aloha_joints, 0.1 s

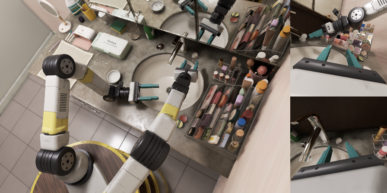R joints -12 68 18 70 -14 -7 -18, 848 245 891, 65 55 -53, 65 -76 0, 50. L joints 47 57 9 119 100 76 -5, 610 228 894, 79 -61 0, -61 -79 0, 56. Camera 531 -258 1937, 2 44 -90, 80 -54 -25
[0.821, 0.994, 0.158, 2.084, 1.745, 1.333, -0.084, 0.51, -0.216, 1.181, 0.314, 1.225, -0.250, -0.125, -0.306, 0.45]

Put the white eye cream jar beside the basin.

[0.821, 0.994, 0.158, 2.084, 1.746, 1.333, -0.084, 0.51, -0.182, 1.074, 0.310, 1.414, -0.245, -0.198, -0.304, 0.45]
